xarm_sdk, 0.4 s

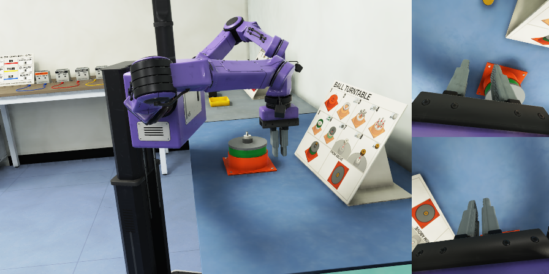R 442 -260 1012, 0 0 -100, -95 -31 0, 12. L 401 175 1033, 0 -1 -100, 39 -92 1, 40. Base. Camera 533 -1302 1385, -26 92 -30, 97 25 -7
right.set_servo_cartesian([442.3, -260.3, 1012.2, -179.9, -0.3, -72.0])
right.set_gripper_position(109)
left.set_servo_cartesian([401.0, 175.4, 1033.1, 179.6, 0.2, 23.2])
left.set_gripper_position(358)
base.move(0.0, 0.0, 0.0)

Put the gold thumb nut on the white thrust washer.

right.set_servo_cartesian([442.4, -260.5, 1012.2, -179.9, -0.4, -72.0])
left.set_servo_cartesian([479.2, 217.7, 967.6, 180.2, 0.0, 4.6])
left.set_gripper_position(394)
base.move(0.1, 0.0, 0.0)
